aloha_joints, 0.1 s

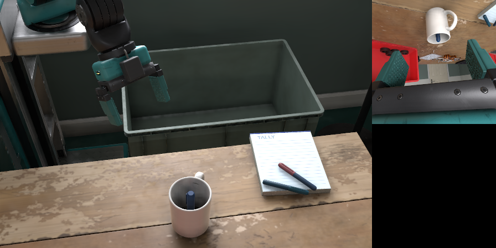R joints 61 17 147 0 -16 0, 405 -414 204, 26 -46 -85, 87 49 0, 94. Torso joints 679. Camera 413 -1017 743, 9 71 -70, 99 -14 -1
[1.068, 0.302, 2.559, -0.007, -0.275, -0.007, 1.00, 0.679]

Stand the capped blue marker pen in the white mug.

done
